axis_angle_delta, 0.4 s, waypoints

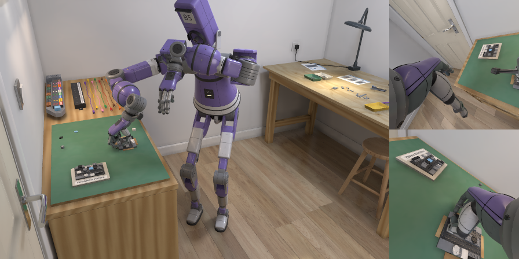R 552 -271 20, 0 7 -100, 60 -80 -5, 4, tips 18 33 107, 18 59 108, 7 44 63, -10 43 56. L 532 -38 250, 0 0 -100, -100 0 0, 96, tips 15 12 123, 21 -106 124, 4 -106 125, -13 -107 122. Base. Camera 1662 457 766, -84 -28 -46, -31 95 0

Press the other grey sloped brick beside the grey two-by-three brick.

right position: 0.1 -0.3 -0.1; rotation: -0.22 0.89 -0.39 0.1; gripper: 0.0; thumb: 0.0 0.5 -0.3; index: 0.1 -0.6 -0.3; middle: 0.0 0.0 0.0; ring: 0.0 0.0 0.0
left position: 0.0 0.0 0.0
base: 0.0 0.0 0.0
